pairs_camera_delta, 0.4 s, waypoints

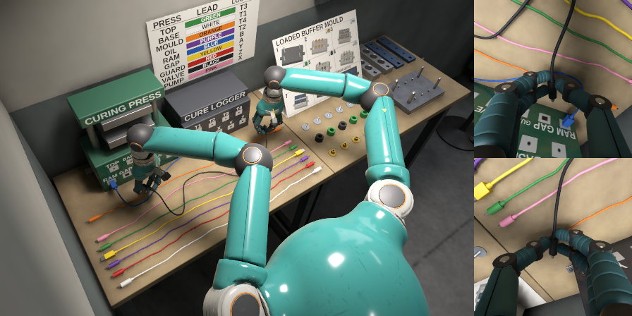R 102 -102 1304, -6 60 80, -99 9 -14, 5, tips 0 -11 145, 12 11 146, -12 12 146. L -269 90 1131, -10 60 79, -54 63 -55, 5, tips 0 11 145, 12 -11 147, -12 -12 147. Base. Camera 1025, 5 -62 -78

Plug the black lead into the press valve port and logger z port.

R: position x=-41 y=-14 z=+11 rotation rx=+1.2 ry=-15.8 rz=-19.1 grip=-5 thumb thumb_x=+0 thumb_y=+22 thumb_z=-12 index index_x=+0 index_y=-18 index_z=-8 middle middle_x=+0 middle_y=-18 middle_z=-8 | L: position x=+30 y=-50 z=+43 rotation rx=-0.5 ry=+15.2 rz=+19.1 grip=-5 thumb thumb_x=+0 thumb_y=-24 thumb_z=-13 index index_x=+0 index_y=+19 index_z=-9 middle middle_x=+0 middle_y=+20 middle_z=-9
